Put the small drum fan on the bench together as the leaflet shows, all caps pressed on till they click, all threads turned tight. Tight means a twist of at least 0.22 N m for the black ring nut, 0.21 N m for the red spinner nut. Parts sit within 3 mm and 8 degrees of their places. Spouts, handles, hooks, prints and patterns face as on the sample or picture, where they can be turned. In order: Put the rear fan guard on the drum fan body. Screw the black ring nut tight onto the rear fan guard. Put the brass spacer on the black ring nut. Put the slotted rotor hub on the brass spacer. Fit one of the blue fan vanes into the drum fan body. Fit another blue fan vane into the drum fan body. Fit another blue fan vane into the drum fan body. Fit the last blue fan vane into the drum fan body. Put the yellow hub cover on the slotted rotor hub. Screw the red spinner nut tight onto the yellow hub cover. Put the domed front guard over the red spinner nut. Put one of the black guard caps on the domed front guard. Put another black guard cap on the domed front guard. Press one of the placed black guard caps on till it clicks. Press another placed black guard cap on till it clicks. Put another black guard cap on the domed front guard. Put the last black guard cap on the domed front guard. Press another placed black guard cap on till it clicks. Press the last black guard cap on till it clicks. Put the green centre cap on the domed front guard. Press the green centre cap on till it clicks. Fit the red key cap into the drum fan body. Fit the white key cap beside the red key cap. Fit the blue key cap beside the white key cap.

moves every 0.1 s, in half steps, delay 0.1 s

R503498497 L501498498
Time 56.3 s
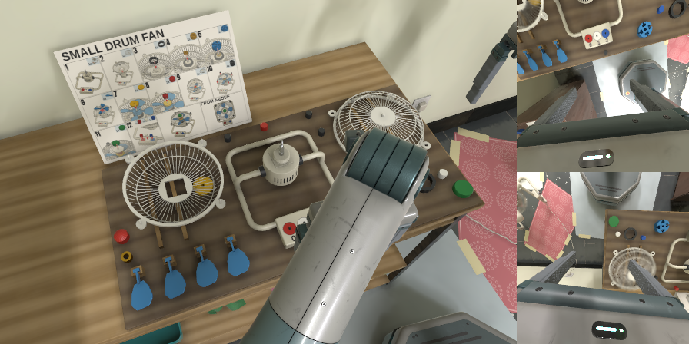C559 R622653388500600500403500478128e705599376 L528652300500600500597500523128e492606227

B501503500
B502509502
R500498500 B503519503
B505528505
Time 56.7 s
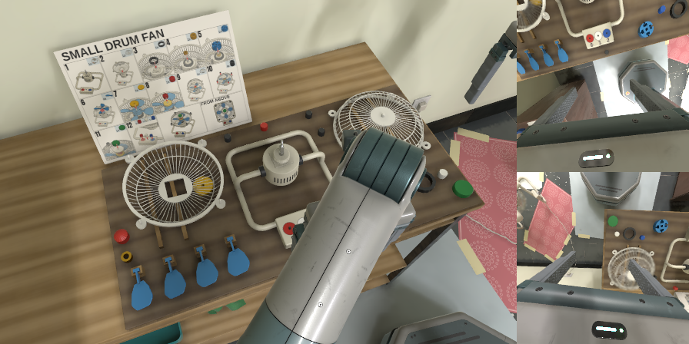C559 R620653388500600500403500477128e704598376 L526651300500600500597500523128e490606227

B507538506
B509545508
B510552509
B511557510
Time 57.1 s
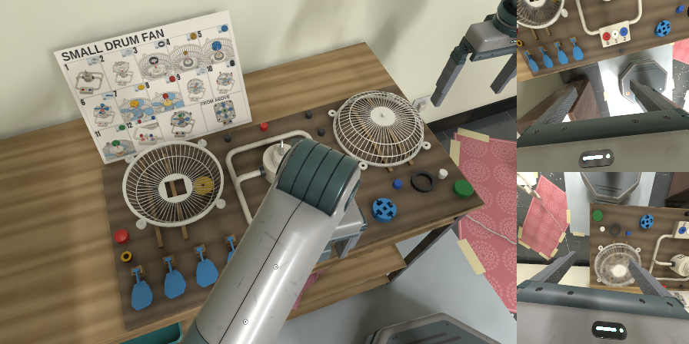C559 R600653387500600500403500475128e686599376 L508652297500600500597500525128e475606223

B512562510
B512565511
B512566511
B512566511
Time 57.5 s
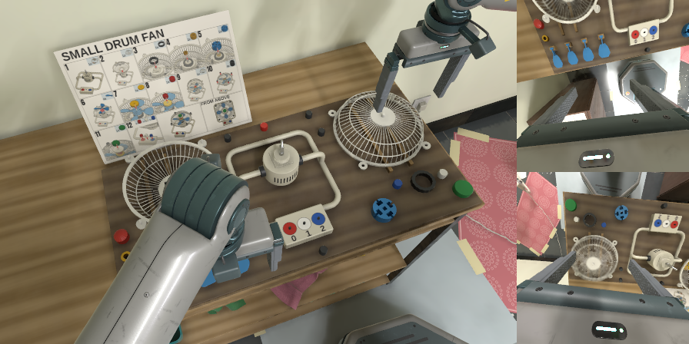C559 R568653384500600500404500472128e656598376 L479652291500600500596500528128e450606216

B512565511
L506496499 B512562511
B511557510
B510552509
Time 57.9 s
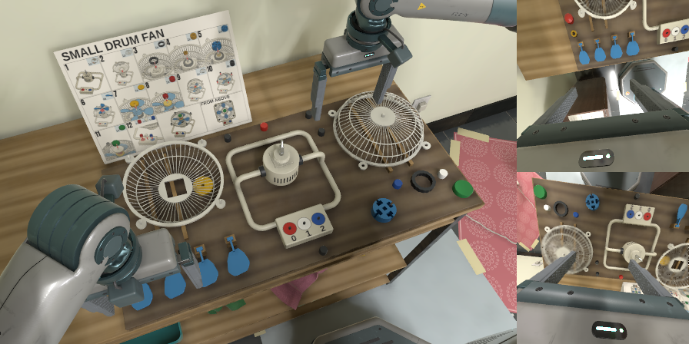C559 R536653379500600500405500469128e624598374 L450652284500600500595500531128e423606208

B509545507
B507538506
B505529505
B504520504
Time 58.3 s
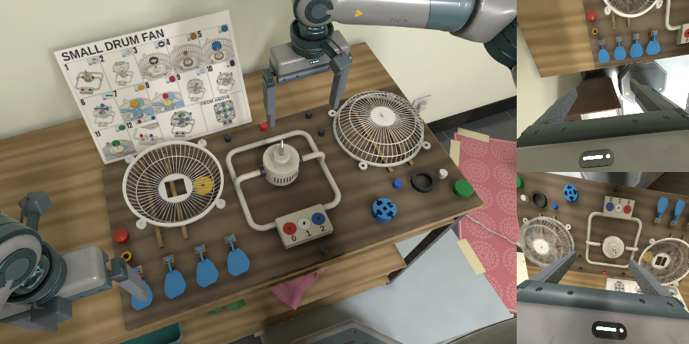C559 R515653376501600500405500467128e601598373 L431652278500600500594500533128e404605202

B502510502
hold
hold
R503498497
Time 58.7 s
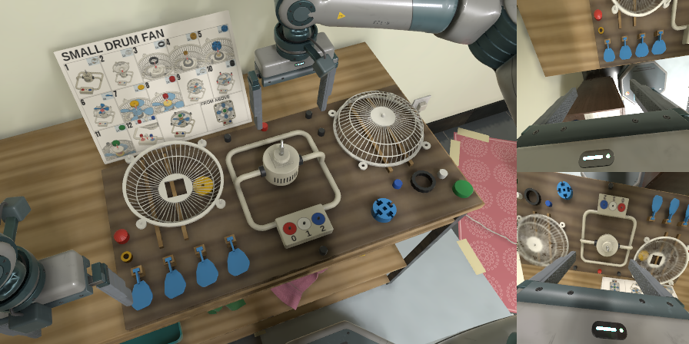C559 R511653375500600500406500467128e595598372 L427652277500600500594500533128e399605200

hold
hold
hold
hold
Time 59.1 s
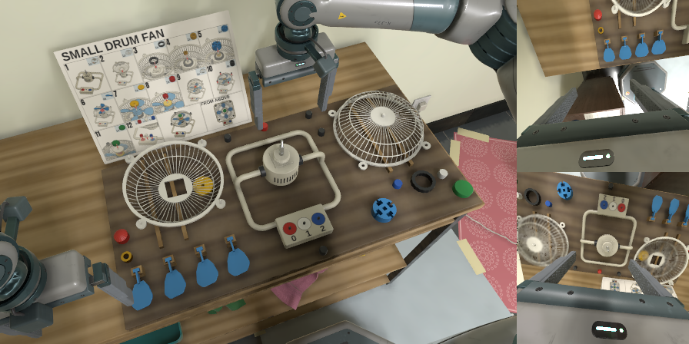C559 R510653375500600500406500467128e594599372 L427652277500600500594500533128e399606200

hold
hold
hold
hold
L500506510501498498460
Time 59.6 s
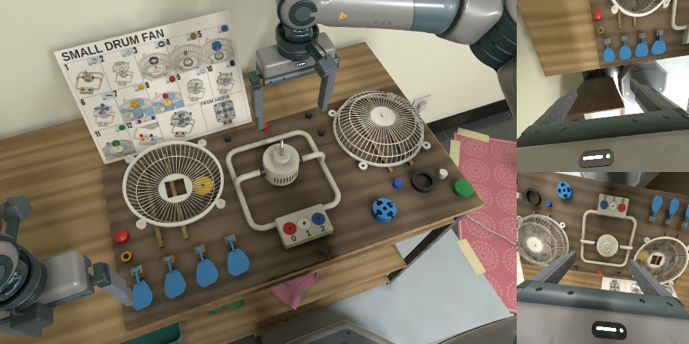C559 R510653375500600500406500467128e595598372 L427652277500600500594500533128e399606200

L499514527505496495460
L495530553509494487460
L492544576512492483460
L488558600515490476460
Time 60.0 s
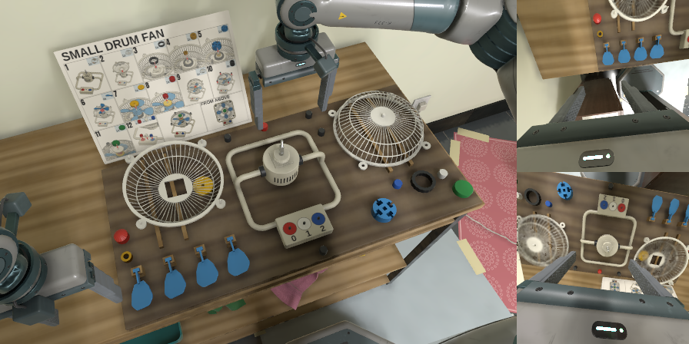C559 R510653375500600500406500467128e594598372 L426654281503600502594496535083e399605201

L486566615518488473474
L484570624519486470500
L482572626521486470500
L482570626519486470500
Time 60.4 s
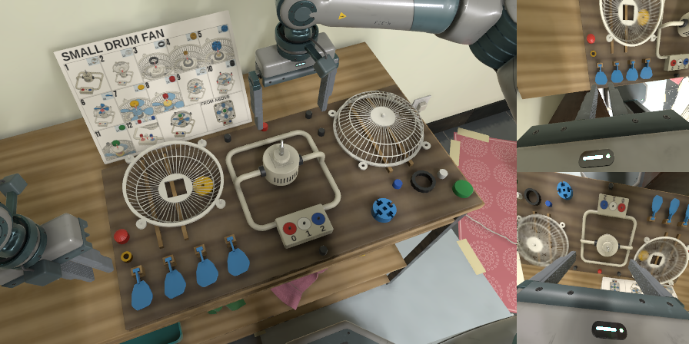C559 R510653375500600500406500467128e594598372 L423666300519598511589478540026e398599208

L482570626519486468500
L484568626519486468500
L484568624519486468500
L486562615517488471500
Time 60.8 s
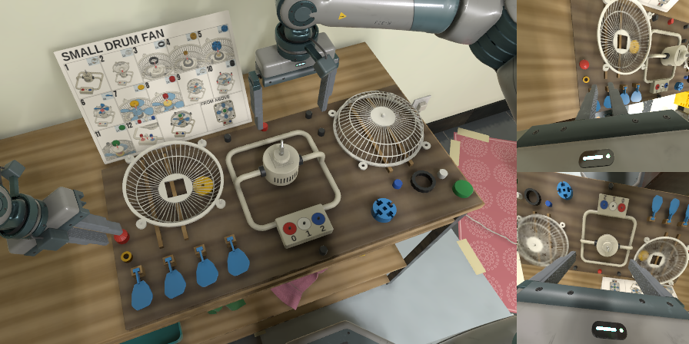C559 R510653375500600500406500467128e595598372 L420678322536591523580458543026e397597224

L486554602514488474500
L489542581512490481500
L494528557509494485500
L498514533506496492500
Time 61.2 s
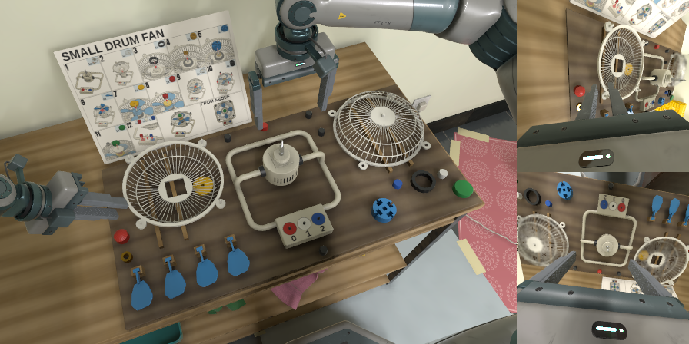C559 R510653375500600500406500467128e595598372 L416689341548582532568442544026e396602239

hold
hold
hold
hold
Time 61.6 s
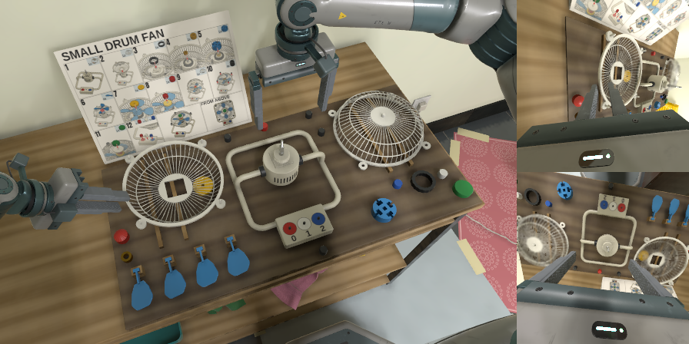C559 R510653375500600500406500467128e595598372 L416691345550579535566439544026e395605243

hold
hold
L503496497
L505494497
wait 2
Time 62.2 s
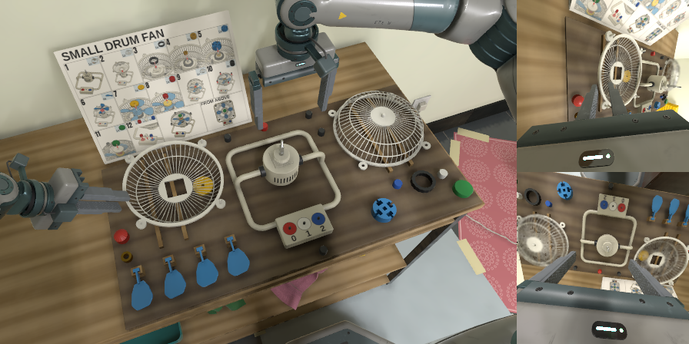C559 R510653375500600500406500467128e595598372 L416691345550579536566439544026e395605243

L501496498
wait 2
L507510502502500500500
L512522507502502500500
L519536512502502500500
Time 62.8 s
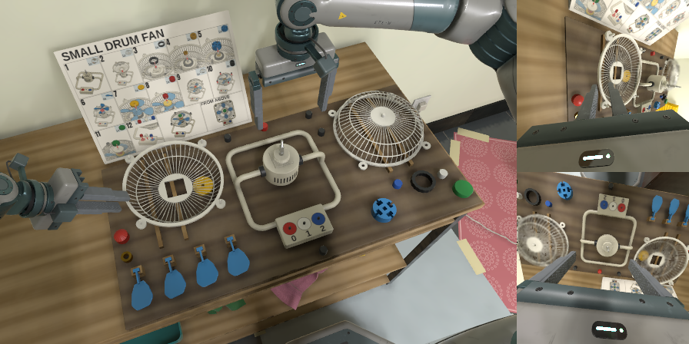C559 R510653375500600500406500467128e595598372 L416691345550579536566438544026e395605242

L522540515
L524538515
L521528511
L514516507
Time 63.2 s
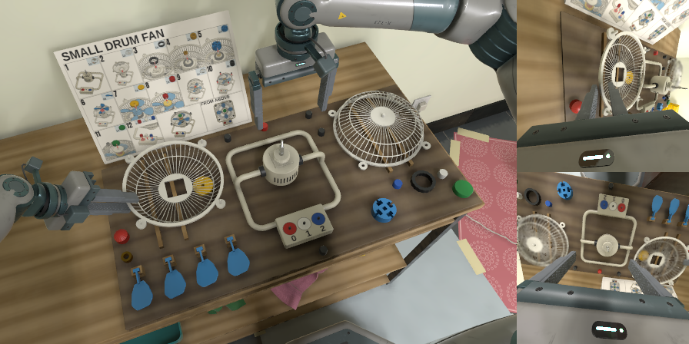C559 R510653375500600500406500467128e595598372 L419698347551578536566438543026e395607247

hold
hold
hold
R518506498500496500460 L501496498500500500474
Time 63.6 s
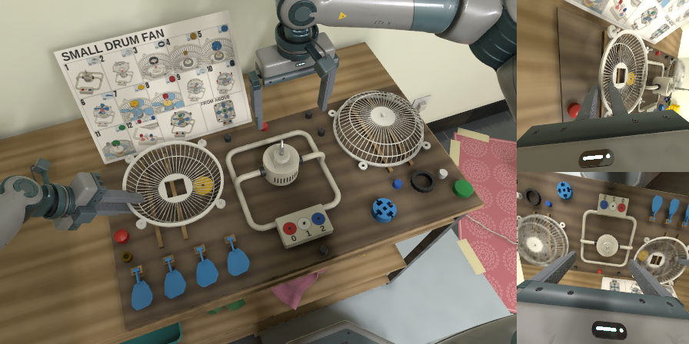C559 R510653375500600500406500467128e595598372 L421700348551578536566438543026e396608248

R536516495500492500460
R566534492500486500460
R592546487500480500477
R616560485500474500500
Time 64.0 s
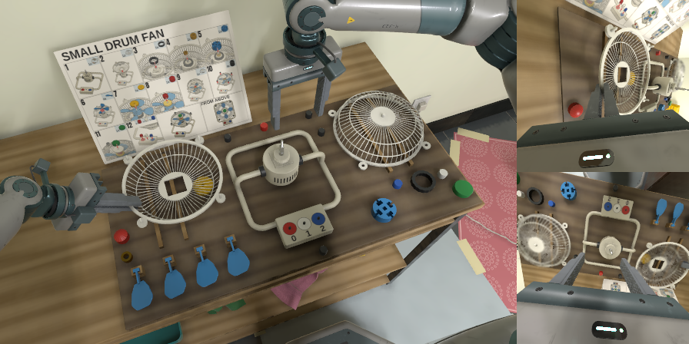C559 R515656374500600500407500463086e600600373 L420701348551578536566438543006e396608249

R630568484500470500500 L504494499
R634572483500470500500 L504484499
R636572482498470500500e632550492 L502472500502500500500
R636572482498468500500 L501456498
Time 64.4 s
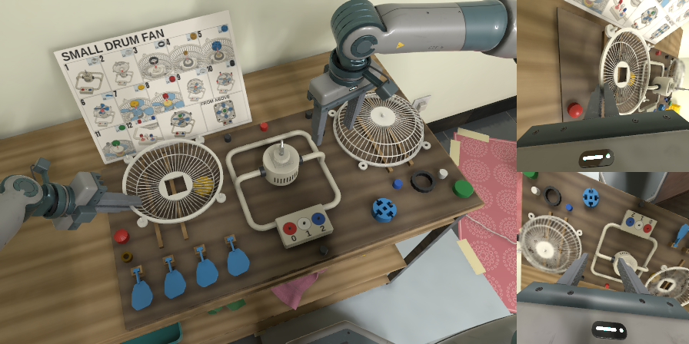C559 R536667373500600501415500448072e621609376 L421700348551579536566438543006e396608248

R638572482498468499500 L499444494
R638574482500468498500 L489426488
R638574482500470498500 L479414481501500498500
R638574482500468500500 L477398475
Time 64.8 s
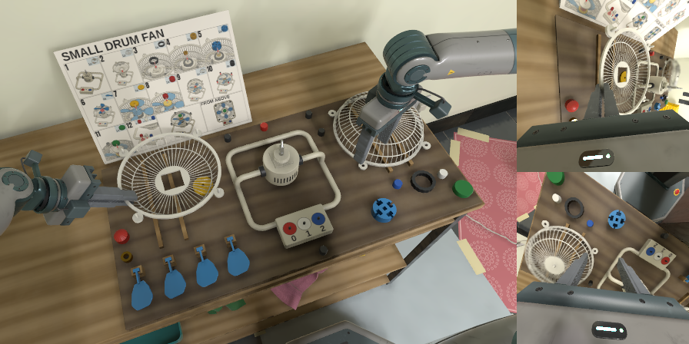C559 R560680370500600500426500432072e645618372 L420691348550579536566438542006e396604245

R636572482500470500500e627540437 L489390474501500496500
R628566484500470500500e617530433 L523390486501500496500
R614560486500474498500 L560398501503500495500
R590548490500480498500 L590410514503500495500
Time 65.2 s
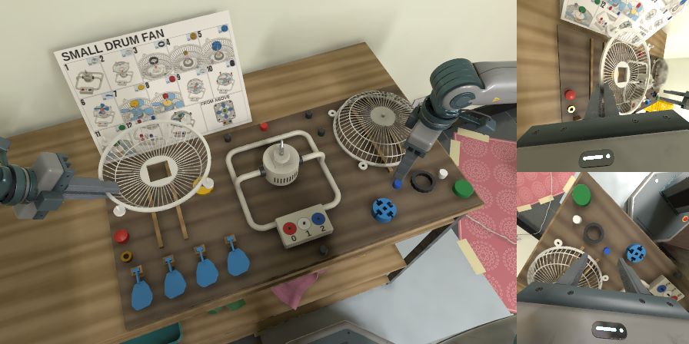C559 R583693368499600500440500420072e669625362 L418673344552577537565437542006e396599238

R562534493500486500500 L602418522
R536518495500492500500 L609428524500500494500
L614436525
L617446524502500493500
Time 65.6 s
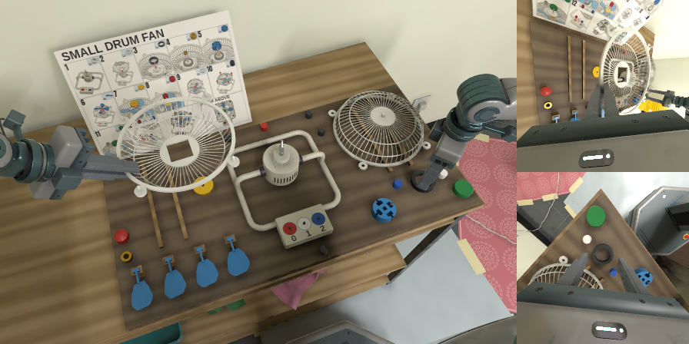C559 R597701367500600500449500414072e681629353 L436658349553576537563435542006e399590240

L621458523
L625474522503500495500
L627488520503500495500
L626508518
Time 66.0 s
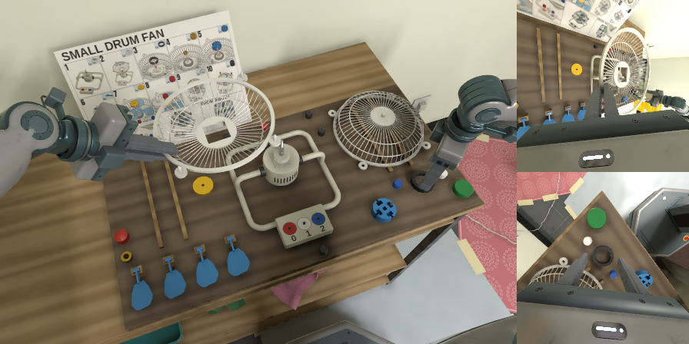C559 R597701367500600500449500414072e681629353 L455652353554575538562434542006e403583245

L623526514501500496500
L616542512501500496500e523492575
L606554511500500494500e519504576
L576564508e513518567
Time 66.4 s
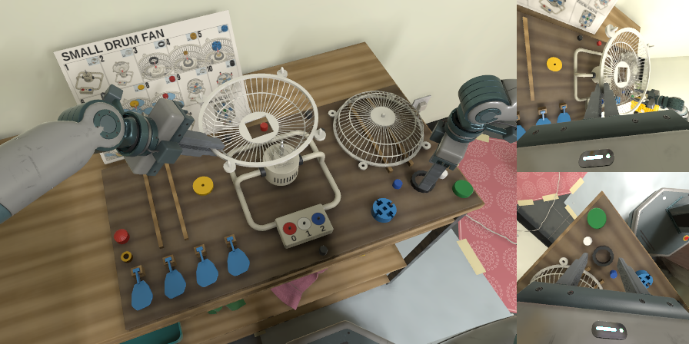C559 R597701367500600500449500414072e681628353 L476655357555574539561433542006e408577256

L546570503e507526554
L518574500e500534541
L505572497e496538534
L500560498502500500500e494534526
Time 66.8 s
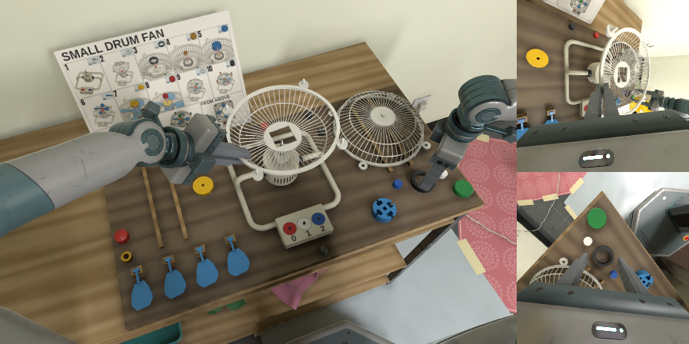C559 R597701367500600500449500414072e681628353 L487667358557573538559432542006e410580266

L500544498e495528520
L500524498e497518511
Le497512505
hold
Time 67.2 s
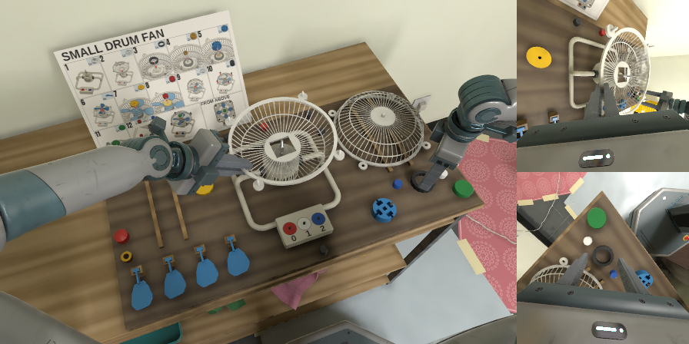C559 R597701367500600500449500414072e681628353 L487677358557573539560431542006e409584270

hold
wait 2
R500496498 L500498498
R499496496 L497498497
hold
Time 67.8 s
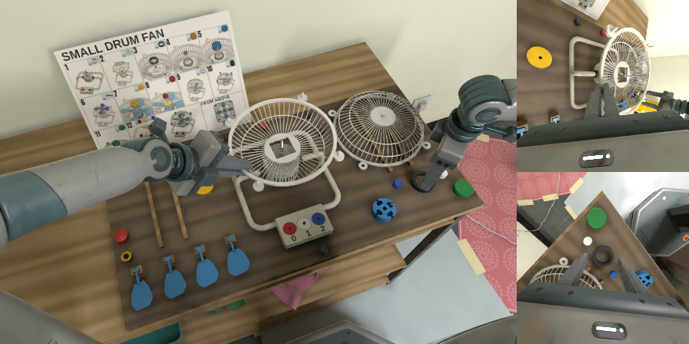C559 R597701367500600500449500414072e681628353 L487677358556573539560432542006e409584270

hold
hold
hold
R500510498 L501502498502502501500
R500522498 L501506498505504503500
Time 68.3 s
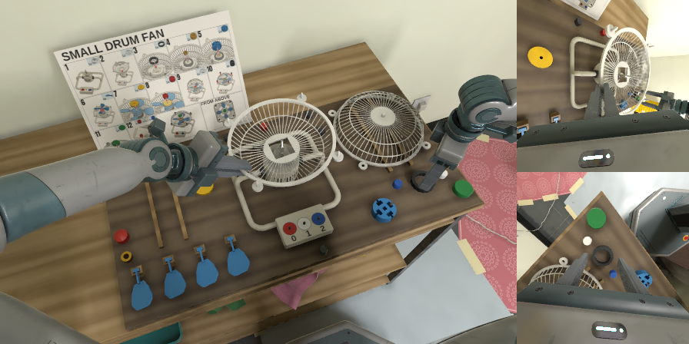C559 R597700367500600500449500414072e680628353 L486677358556573539560432542006e409584270

R498536499 L500508498506504507500
R498540500 L499510496504504507500
R500538498 L499512496503504505500
R501528498 L501518496
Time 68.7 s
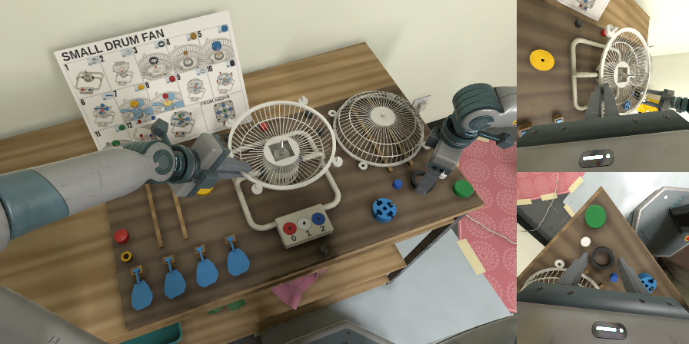C559 R596707367500600500449500414072e680631354 L486679358554574539563433539006e410583271

R501516498 L501522498
R500506498 L501522498
L500520498
L500518498
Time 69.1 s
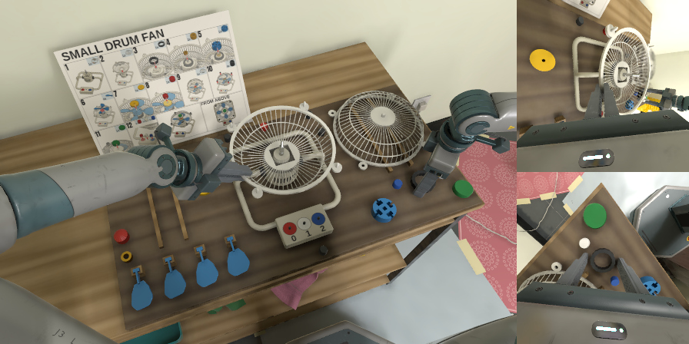C559 R596710367500600500449500414072e680633353 L486683358554575539564433538006e411584273

hold
hold
hold
hold
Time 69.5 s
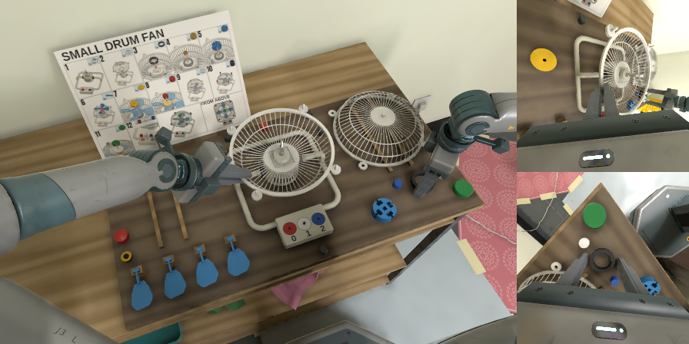C559 R596710367500600500449500414072e680633354 L486685358554574539564433538006e410586274

hold
R500498498500500500460 L501500498500500500518
R500498498500500500460
R500498498500500500460
